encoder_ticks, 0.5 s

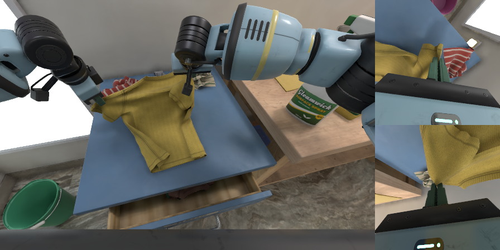R joints 128 12 -95 83 -121 76 -108, 667 -13 272, 64 0 -77, -5 100 -5, 4. L joints 123 53 -86 107 77 -88 4, 560 283 245, 29 6 -96, 73 63 26, 3. Torso joints 352. Base. Head 0 52. Camera 208 0 567, 62 0 -79, 0 -100 0
3502,2184,970,2991,666,2911,823,4,3450,2652,1068,3267,2928,1044,2088,3,352,0,0,2048,2048,2639

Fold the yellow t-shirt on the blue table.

3513,2189,974,3001,672,2927,826,5,3456,2657,1071,3277,2928,1034,2085,0,352,0,0,2048,2048,2638
